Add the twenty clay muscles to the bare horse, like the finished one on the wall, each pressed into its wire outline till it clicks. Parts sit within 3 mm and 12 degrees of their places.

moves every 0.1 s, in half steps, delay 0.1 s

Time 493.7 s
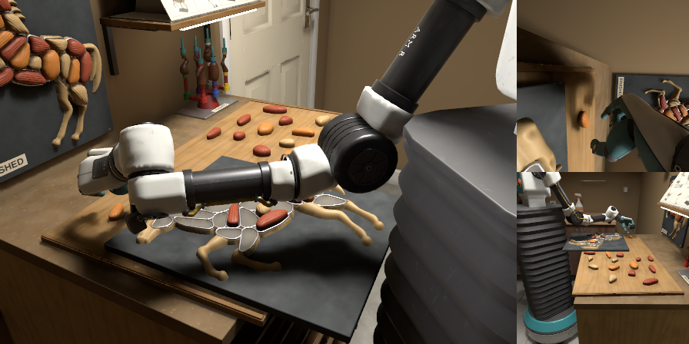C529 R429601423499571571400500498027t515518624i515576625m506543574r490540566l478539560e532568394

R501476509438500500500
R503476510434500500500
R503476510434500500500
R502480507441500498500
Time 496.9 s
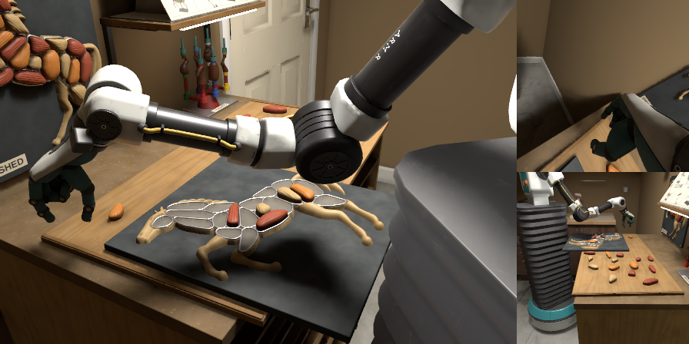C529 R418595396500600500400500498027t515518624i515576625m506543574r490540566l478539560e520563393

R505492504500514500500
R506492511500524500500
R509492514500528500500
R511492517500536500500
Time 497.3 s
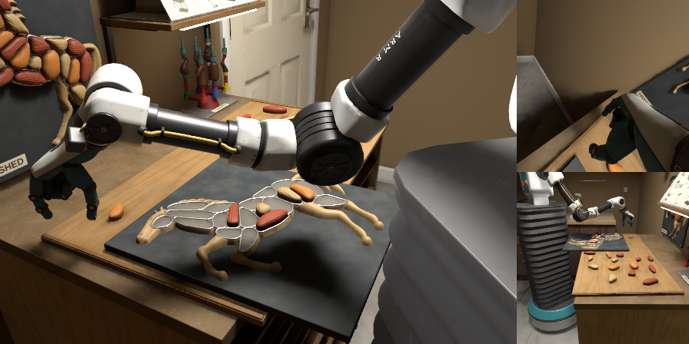C529 R418594397500600500400500509038t515510624i515584625m506543574r490540566l478539560e520563393

R512492520500544500500
R512494524500554500500
R514494529500560500500
R516494532500564500500
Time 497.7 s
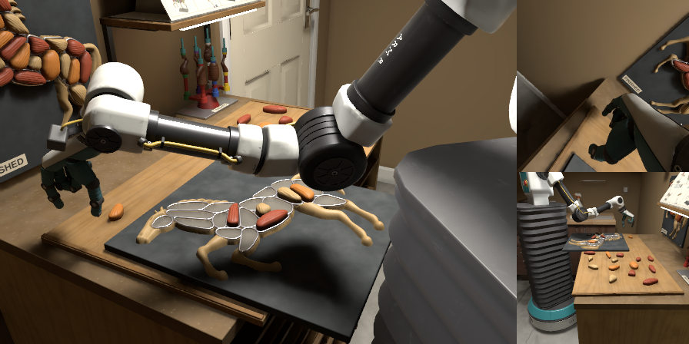C529 R420594401500600500408500538039t515510624i515584625m506543574r490540566l478539560e521564390

R516496532502564501500
R516500532502566501500
R514504531500566500500
R516508532501566498500
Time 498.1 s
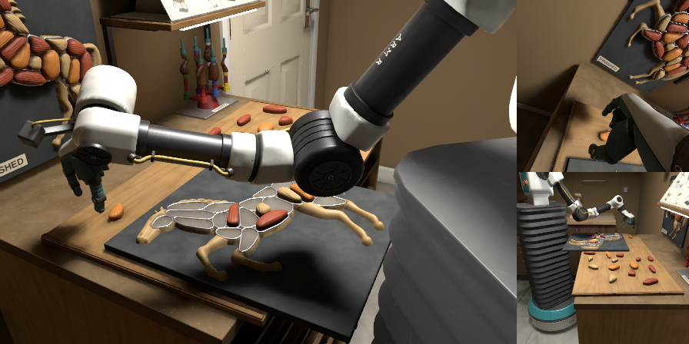C529 R423594408500600500432500573039t515510624i515584625m506543574r490540566l478539560e519564387

R516512532501566498500
R516516532501566498500
R514516531500564500500
R513514528502558501500
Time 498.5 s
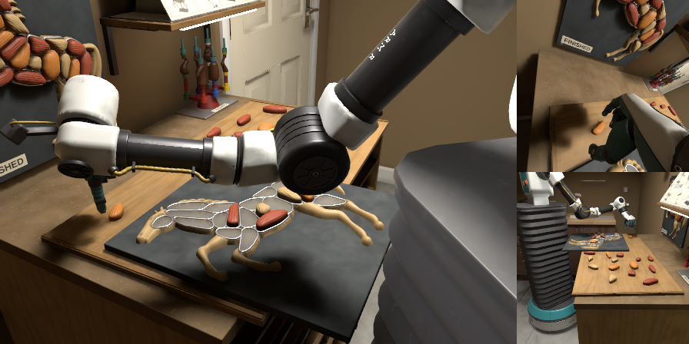C529 R425597414500600500469500595039t515510624i515584625m506543574r490540566l478539560e514562383

R514514525502552501500
R512510520500542500500
R509508514500534500500
R507506509500522500500
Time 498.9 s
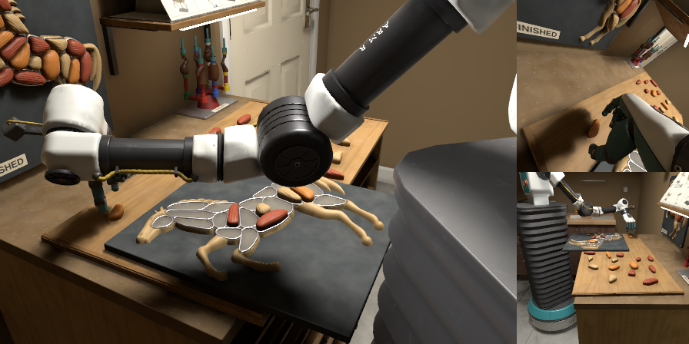C529 R427600419500600500501500600039t515510624i515584625m506543574r490540566l478539560e508557382

R507508505500512500500
R504504501500504500500
hold
hold
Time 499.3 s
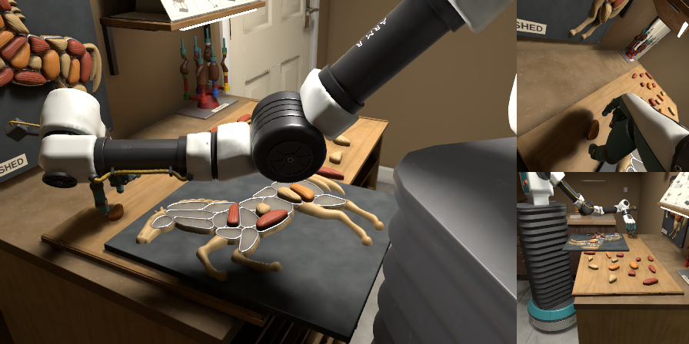C529 R428602420500600500509500600039t515510624i515584625m506543574r490540566l478539560e506556382

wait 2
R502502501500498500500
R503510503500494500500
R502520505
R504528501
R503524499
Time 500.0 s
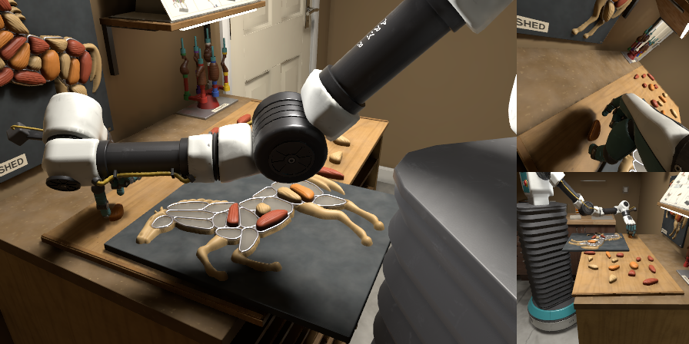C529 R428604421501600500507500600039t515510624i515584625m506543574r490540566l478539560e506556382

R501516496
R501506498
hold
hold
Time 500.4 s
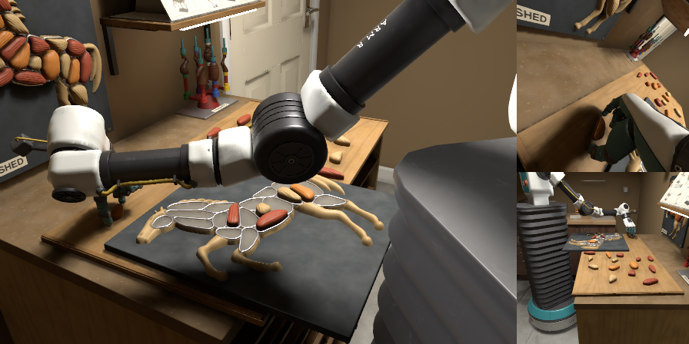C529 R428609421501600500507500600039t515510624i515584625m506543574r490540566l478539560e506556382

hold
Rt500507500i500493500
Ri500489500
Ri500495500
Rt500504500i500496500
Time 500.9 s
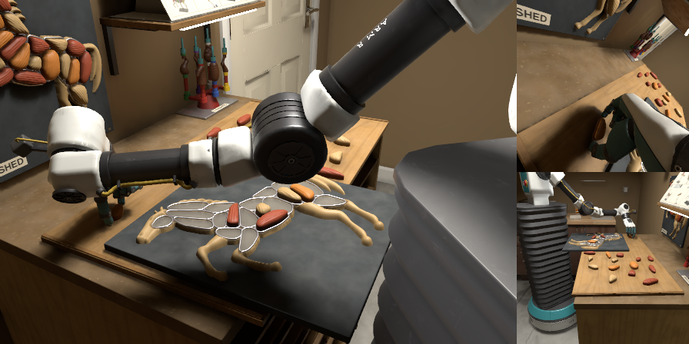C529 R428609421500600500506500600031t515514624i515578625m506543574r490540566l478539560e506556382

Ri500497500
Rt500503500
Rm500500499
Rt500506500i500494499m500500497r500500497l501500497
R503494499
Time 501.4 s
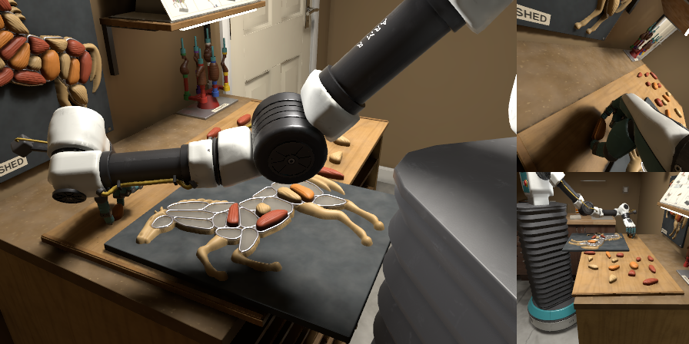C529 R428609421500600500507500600027t515517624i515575625m506543574r490540566l478539560e506556382

R503484499t500508499i500493499m500500497r500500497
R503470499i501493499m500500497r500500497l501500497
R503454499m500500497
R503442497i501492499m500500497r500500497
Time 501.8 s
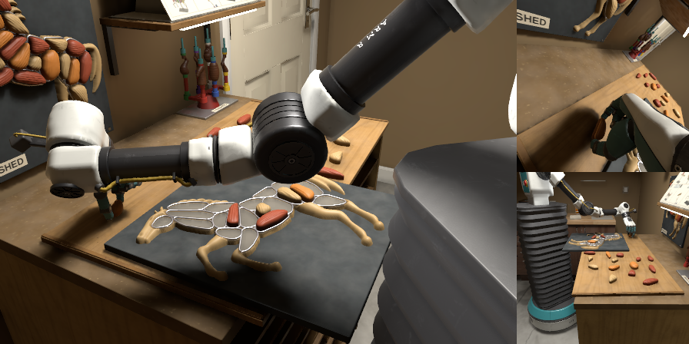C529 R428606421500600500506500600026t515518624i515574625m506543570r490540561l479539556e506556382

R503442499m500500497r500501498l500501498
R501448498
R501462498m500501498r499501498
R503474499
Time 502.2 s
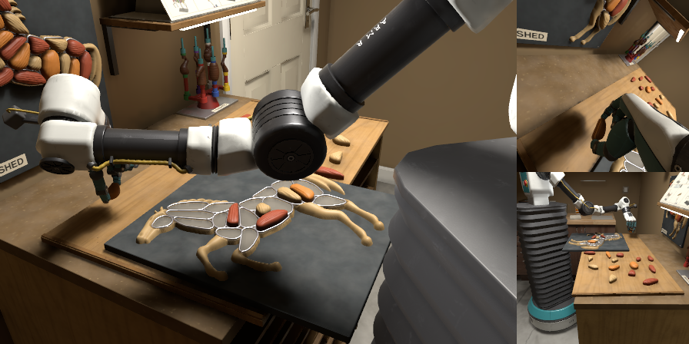C529 R428596421500600500507500600026t515518624i515574625m506543566r491540559l479540553e506556383

Rm500501498r499501499l500501499
hold
hold
B499501500
B493506500
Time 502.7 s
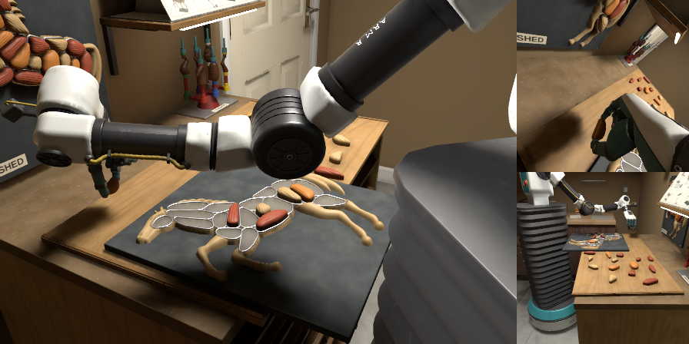C529 R428594421501600500507500600027t515518624i515574625m506545564r490541558l478541553e506555384

B483514500
R507492494 B473523499
B468527499
B469526499
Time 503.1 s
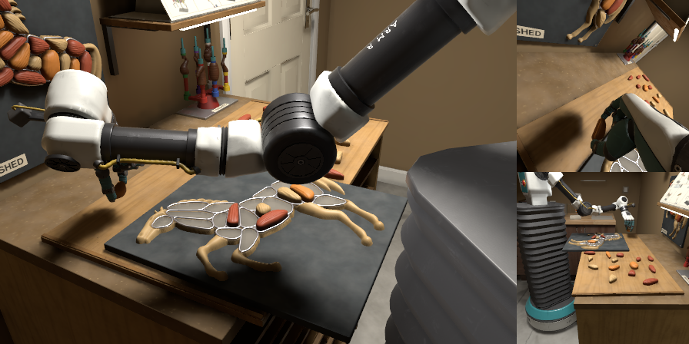C529 R433595418501600500507500600027t515518624i515574625m506545564r490541558l478541553e513556380

B477519500
R493502506500500500500 B489509500
hold
hold
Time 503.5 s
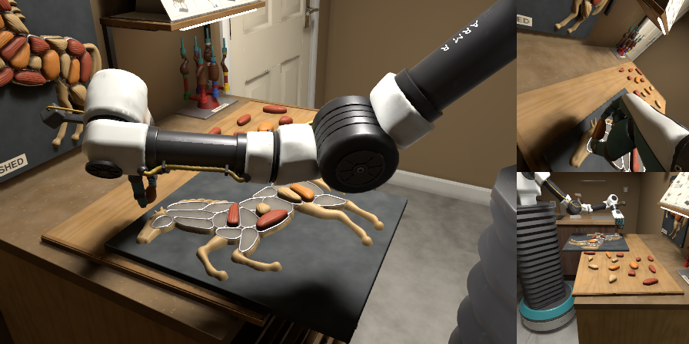C529 R448593410499600500507500600027t515518624i515574625m506545564r490541558l478541553e523555374

R493504502
hold
hold
hold
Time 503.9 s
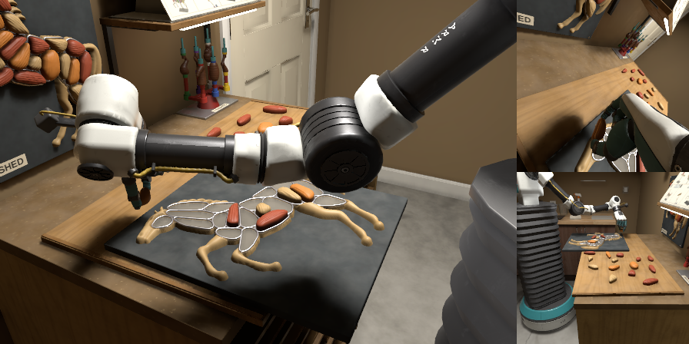C529 R444595412501600500507500600027t515518624i515574625m506545564r490541558l478541553e523555374

hold
hold
hold
hold
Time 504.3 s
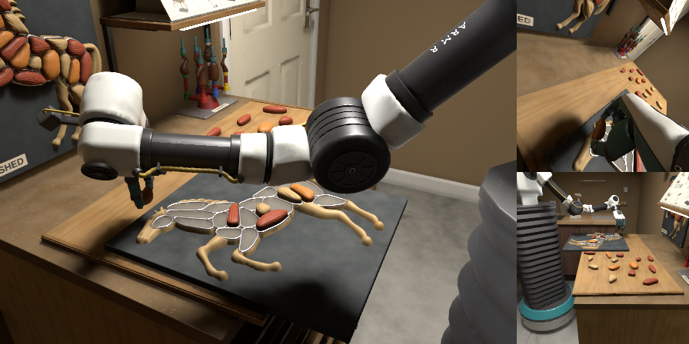C529 R445594411500600500507500600027t515518624i515574625m506545564r490541558l478541553e523555374

hold
R505494493500492500500
R505494491500486500500
R505496487500478500500
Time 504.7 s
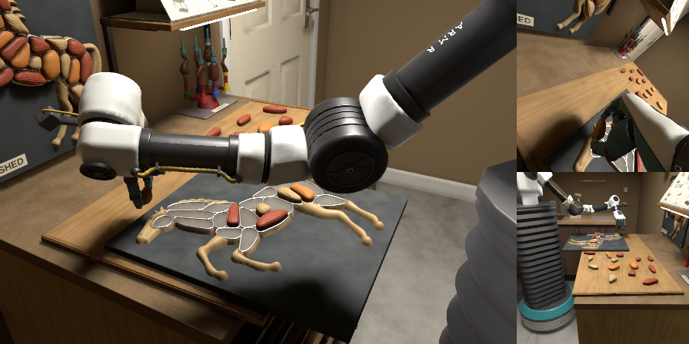C529 R445594412500600500506500600027t515518624i515574625m506545564r490541558l478541553e523556374

R505494487500474500500
R508496486500468500500
R508494484501464503500
R509494482499458502500
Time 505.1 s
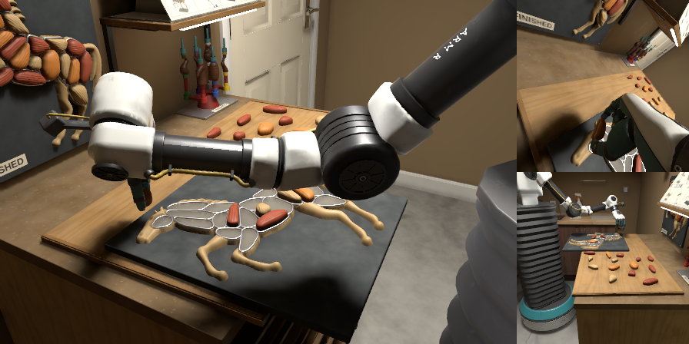C529 R446594409500600500489500599027t515518624i515574625m506545564r490541558l478541553e528559375

R510492480500452500500
R512492479500444500500
R515494478500436500500
R517494479500432500500
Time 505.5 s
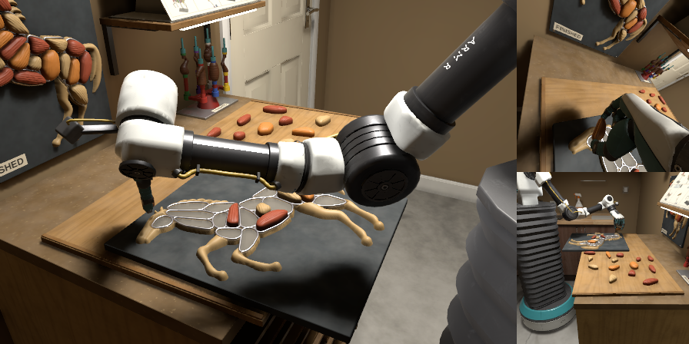C529 R447593406500600500460500591027t515518624i515574625m506545564r490541558l478541553e536564378

R518492481500432500500
R520494482499432502500
R521494485499432502500
R521494485500432500500
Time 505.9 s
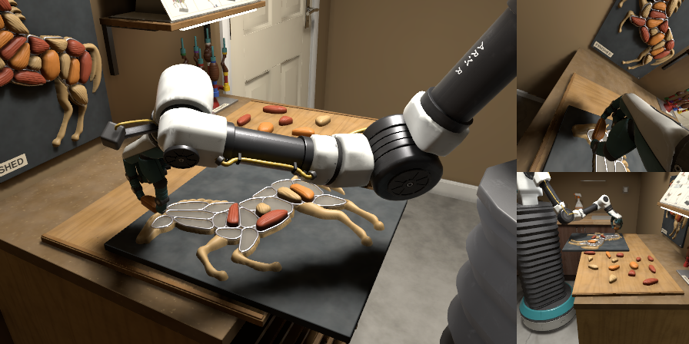C529 R450593403500600500424500565027t515518624i515574625m506545564r490541558l478541553e547566387

R522494487500432500500
R523496490500432500500
R524496492498432499500
R524496492498432499500
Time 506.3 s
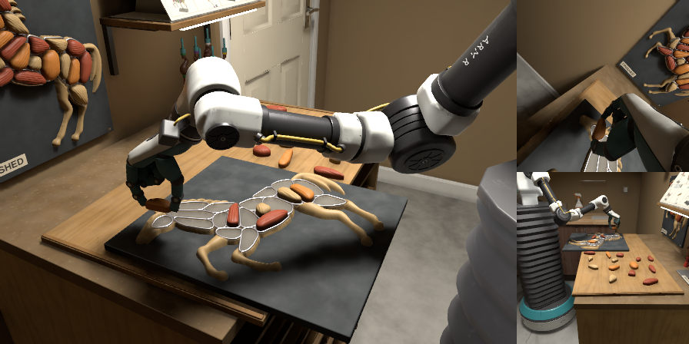C529 R454593401500600501403500525027t515518624i515574625m506545564r490541558l478541553e556562402

R526496495498432499500
R529498498500432500500t499507499r500501499
R530496501500432500500
R529496503498432499500
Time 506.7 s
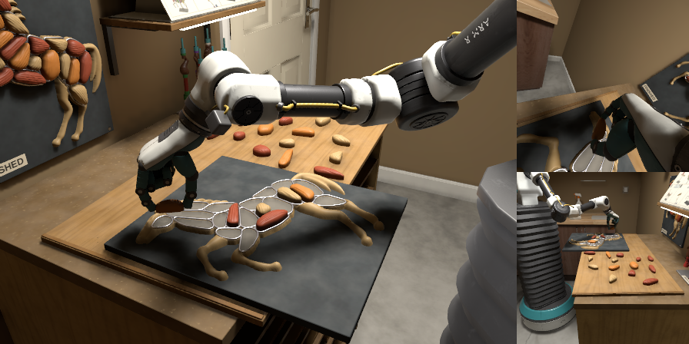C529 R459593400500600500402500480027t515518624i515574625m506545564r490541558l478541552e562551418

R530498505498432499500
R531500508498432499500
R533500509500432500500
R534500511500432500500
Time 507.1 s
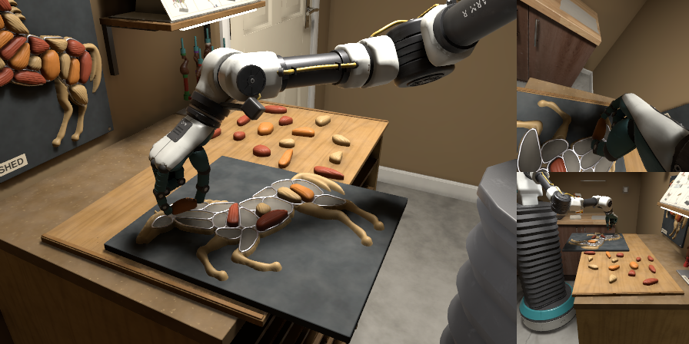C529 R465593400500600500420500440027t514518624i515574625m506545564r490542557l478541552e562538429

R536500512500430500500
R535500514498430499500
R535500514498434499500
R534500513500440500500
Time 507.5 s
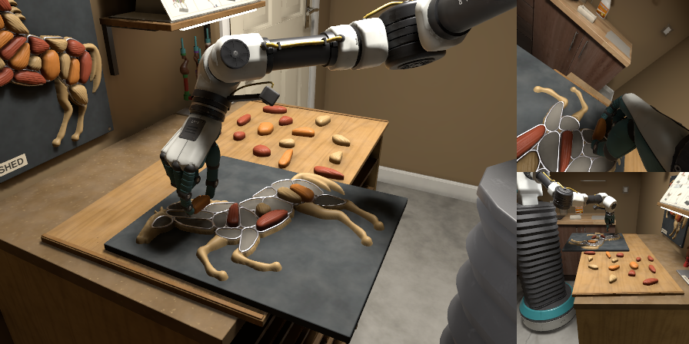C529 R472593403500600500455500411027t514518624i515574625m506545564r490542557l478541552e559533431

R532502512500448500500
R525504512500458500500
R521506508500468500500
R513504505500478500500
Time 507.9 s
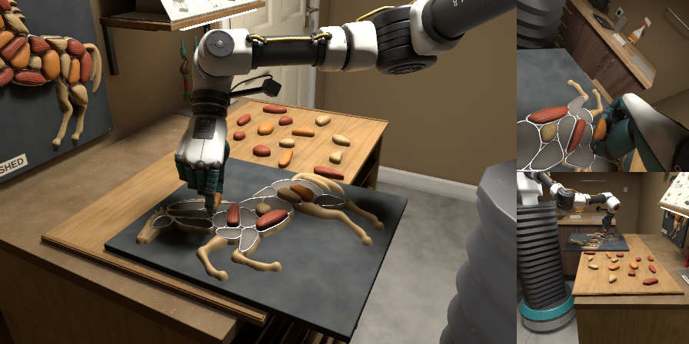C529 R477594406500600499488499401027t514518624i515574625m506545564r490542557l478541552e555535429

R510506502501486498500
R506504500
R503504499
hold
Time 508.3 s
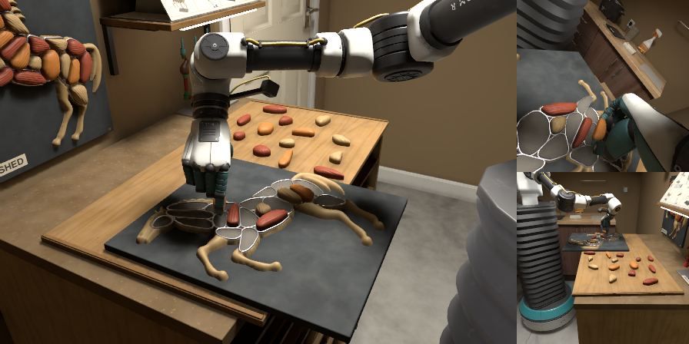C529 R479596407500600499499499400027t514518624i515574625m506545564r490542557l478541552e554537427

hold
hold
R501506498
R500516500502502501500t501507499i501493499
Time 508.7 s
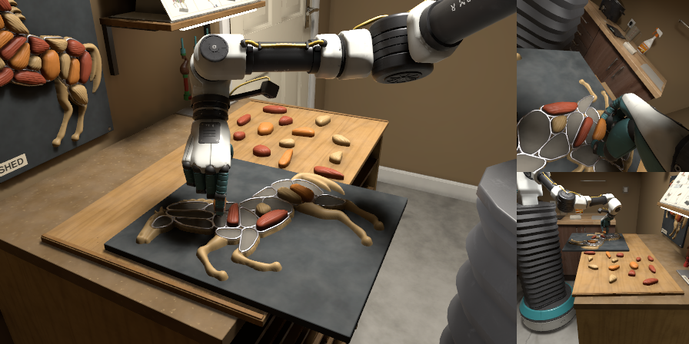C529 R479596407500600499499499400027t514518624i515574625m506545564r490542557l478541552e554537427

R500526500
R501526498
R501520498
R501512498
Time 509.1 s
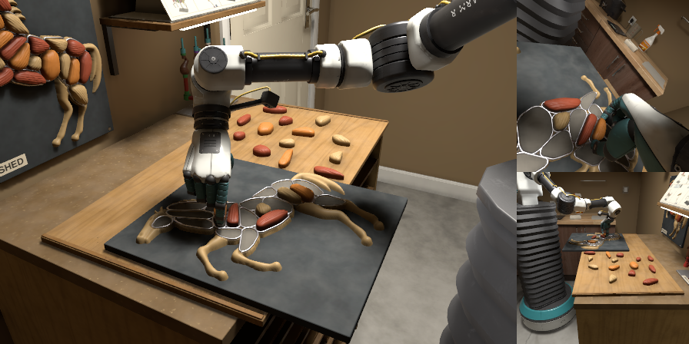C529 R479601407500600500498500400027t515518624i515574625m506545564r490542557l478541552e554540424

hold
R501500498
hold
hold
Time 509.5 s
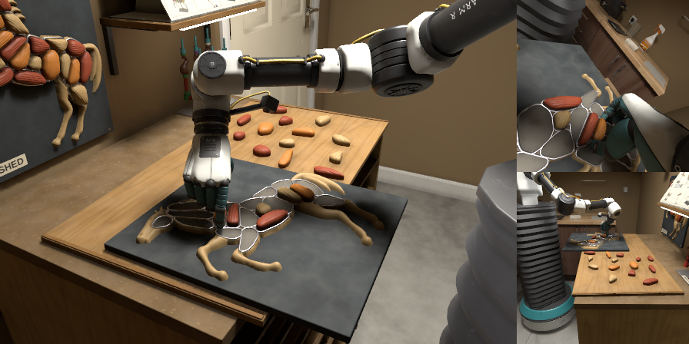C529 R479603407500600500498500400027t514518624i515574625m506545564r490542557l478541552e554542423

hold
Rt501506500i501495500
Rt500502500i500498500
Rt500499500i500501500
Rt500497500i500503500
Rt500495500i500505500
hold
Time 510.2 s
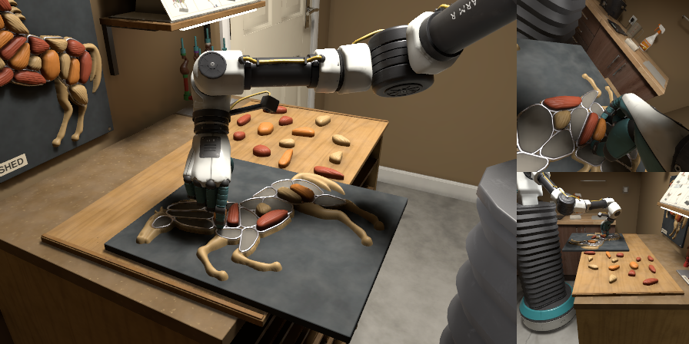C529 R479603407500600500498500400029t514516624i515576625m506545564r490542557l478541552e554542423

Rt500498500i500503500m500499504r500499502l500499502
Rm500500506r500499504l501498503
Rt501500500i500501500m500500506l501498503
R501484498m500500506l501498503
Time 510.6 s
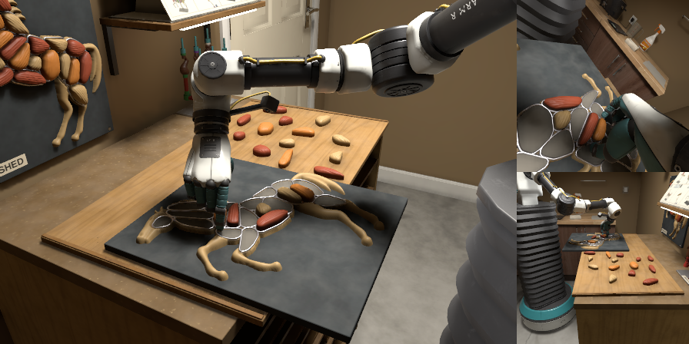C529 R479603407500600500498500400035t514513624i515580625m506544568r490541559l478540554e554542423

R501474498r500500502
R501468498r500500502l500500502
R503474499m500500501r500500502
Rr500500502l500500502
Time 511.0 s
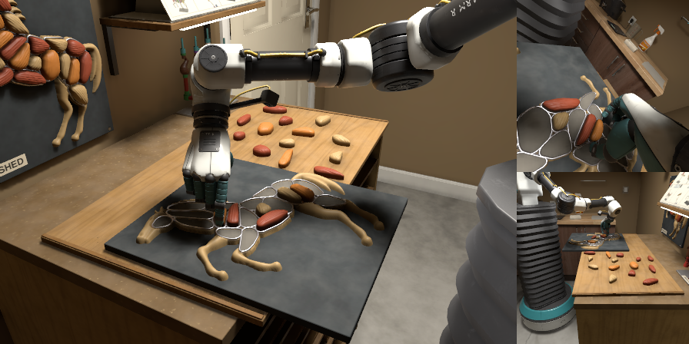C529 R479600407500600500498500400035t515513624i515581625m506544573r490541562l479538557e554540425

R503492499r500500502
Rr500500502l500500501
Rr500500502l500501501
hold
hold
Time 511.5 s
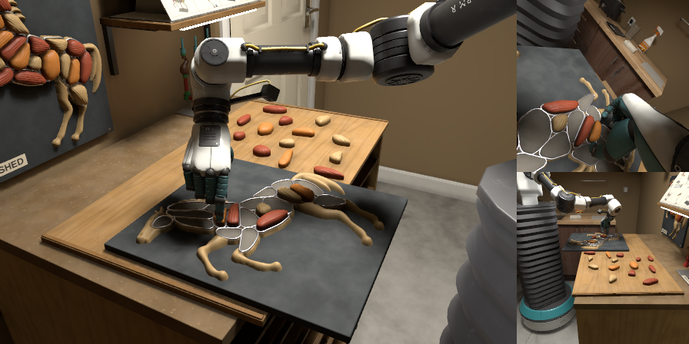C529 R479598407500600500498500400035t515513624i515581625m506544574r490541566l478539560e554538426

R499496487
R497496475
R497496469
R496498471
R497502480
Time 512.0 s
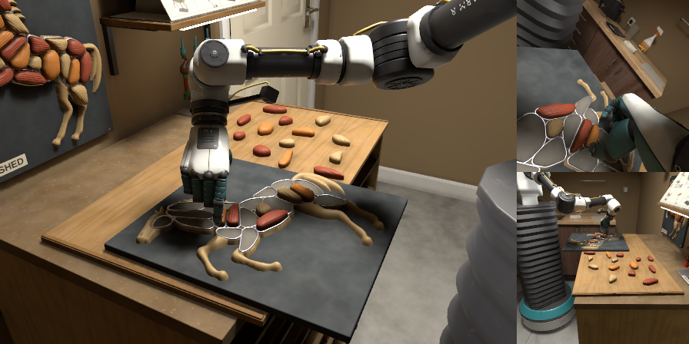C529 R479598404500600500498500400035t515513624i515581625m506544574r490541566l478539560e554540425

R500510489
R501522496
R501528496
R501504492
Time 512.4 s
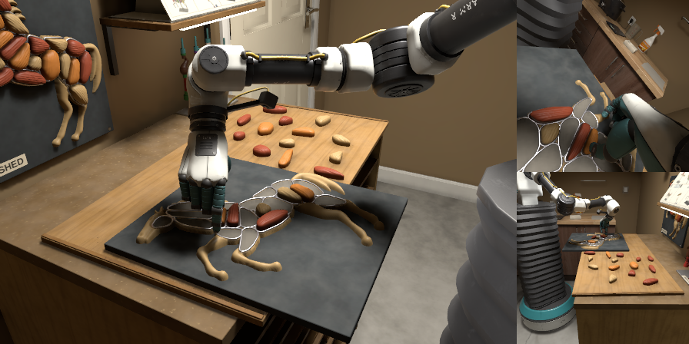C529 R478600402500600500498500400036t515512624i515581625m506544574r490541566l478539560e554542423

R502484484
R502480473t502506501
R500492466
R502516473t500501500
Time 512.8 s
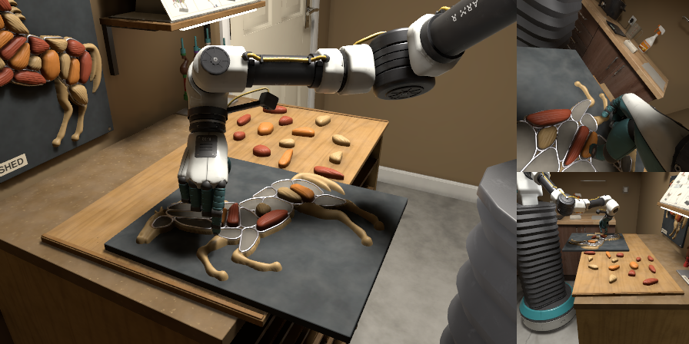C529 R478599399500600501498501400036t515512624i515581625m506544574r490541566l478539560e554543423

R501526485
R502508501
R501490509t500505500
R499488515t501506500
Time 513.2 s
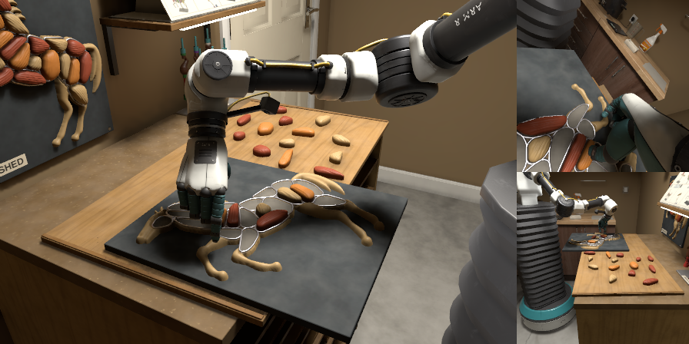C529 R478600396500600502498502400039t514508624i515581625m506544574r490541566l478539560e554545421

R499496513
R502518507t501500500
R502530501t500499500
R503532497
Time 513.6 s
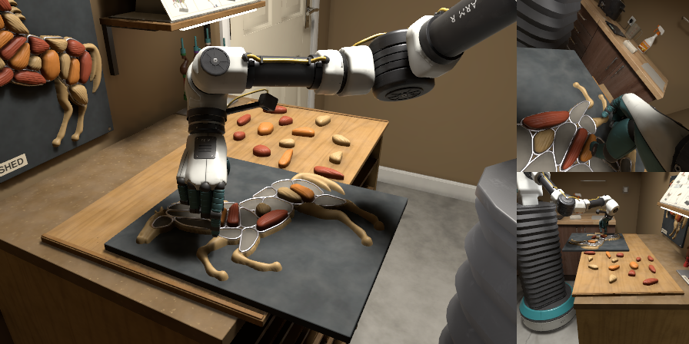C529 R478599399500600500498500400033t516514624i515581625m506544574r490541566l478539560e554543422

R503530499t499498501
hold
R500526504
R501514503t500499502
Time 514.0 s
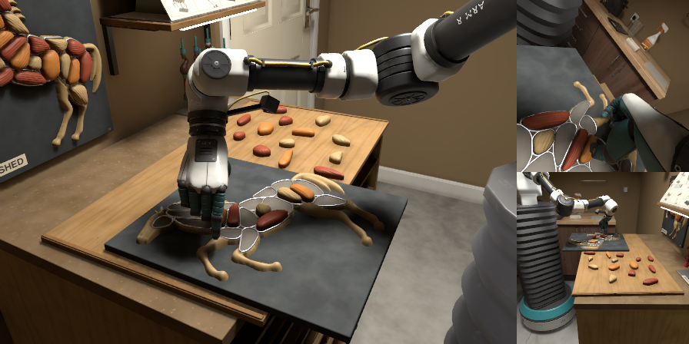C529 R478600398499600503498503400035t515512623i515581625m506544574r490541566l478539560e553545421

R504502501
R503492499
R502484501
R503484514t500496500
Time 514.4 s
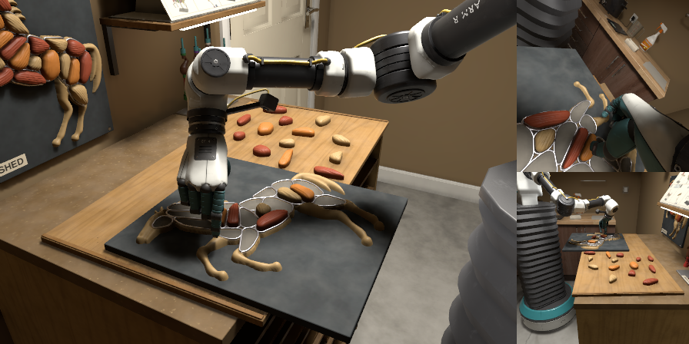C529 R478599399500600502498502400033t515515625i515581625m506544574r490541566l478539560e554544422

R504488527t500499499
R505498536t500500499
R505504536500498500500
R503512525t500501500
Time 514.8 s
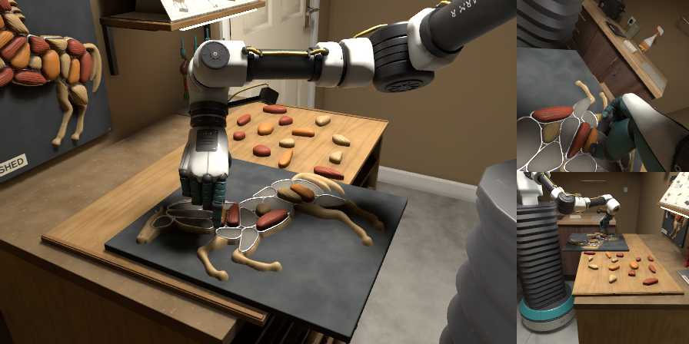C529 R479598404500600500498500400036t515512625i515581625m506544574r490541566l478539560e554540425

R502518511
R501520503
R501514498
R501506498
